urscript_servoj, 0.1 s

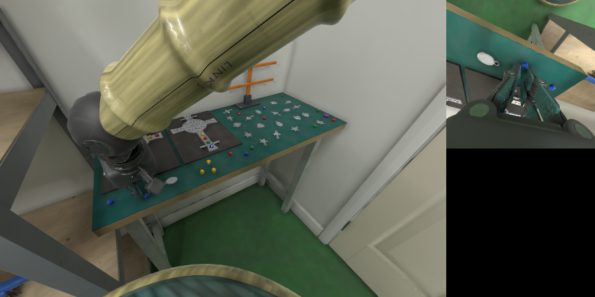R joints 150 -8 87 122 122 42 -124, 245 351 30, 14 32 -94, -92 39 0, 11. Torso joints 261. Camera 123 44 369, 66 39 -64, 51 -86 0
servoj([2.6097, -0.1329, 1.5101, 2.1230, 2.1261, 0.7296, -2.1599])
rq_move(229)
set_torso([0.261])

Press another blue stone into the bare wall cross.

servoj([2.6119, -0.1181, 1.5195, 2.1166, 2.1472, 0.7466, -2.1806])
rq_move(255)
